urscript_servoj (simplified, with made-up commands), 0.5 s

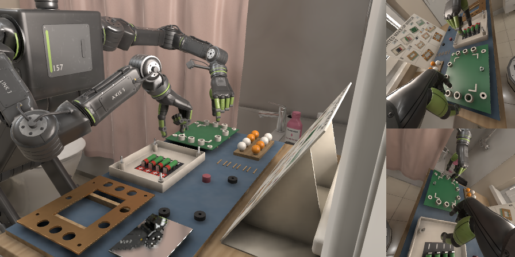R joints 55 12 -59 104 55 -80 5, 408 89 89, -1 -1 -100, 34 94 -1, 31, tips 15 16 125, 15 79 126, 6 44 75, -10 40 66, -21 39 60. L joints 55 83 -65 106 105 -51 -39, 422 351 70, 0 1 -100, -62 79 0, 30, tips 15 -16 124, 15 -77 126, 6 -43 74, -10 -40 66, -21 -39 59. Torso joints 361. Base. Camera 894 -661 423, -46 82 -34, 87 50 3
right: servoj([0.9540, 0.2113, -1.0352, 1.8227, 0.9682, -1.3923, 0.0876])
right: rq_move(174)
right: set_thumb([0.015, 0.016, 0.125])
right: set_index([0.015, 0.079, 0.126])
right: set_middle([0.006, 0.044, 0.075])
right: set_ring([-0.010, 0.040, 0.066])
right: set_little([-0.021, 0.039, 0.060])
left: servoj([0.9585, 1.4441, -1.1345, 1.8446, 1.8353, -0.8826, -0.6766])
left: rq_move(176)
left: set_thumb([0.015, -0.016, 0.124])
left: set_index([0.015, -0.077, 0.126])
left: set_middle([0.006, -0.043, 0.074])
left: set_ring([-0.010, -0.040, 0.066])
left: set_little([-0.021, -0.039, 0.059])
set_torso([0.361])
set_base([0.000, 0.000, 0.0000])

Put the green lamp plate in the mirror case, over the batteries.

right: servoj([1.0164, -0.0232, -1.1615, 1.6313, 0.6926, -1.3930, 0.4785])
right: set_thumb([0.015, 0.015, 0.125])
right: set_ring([-0.010, 0.040, 0.065])
right: set_little([-0.021, 0.039, 0.059])
left: servoj([0.9625, 1.4447, -1.1323, 1.8483, 1.8333, -0.8869, -0.6705])
left: rq_move(173)
left: set_thumb([0.015, -0.015, 0.124])
left: set_index([0.015, -0.078, 0.126])
left: set_middle([0.006, -0.043, 0.075])
left: set_ring([-0.010, -0.040, 0.067])
set_torso([0.359])
set_base([0.000, 0.000, 0.0005])
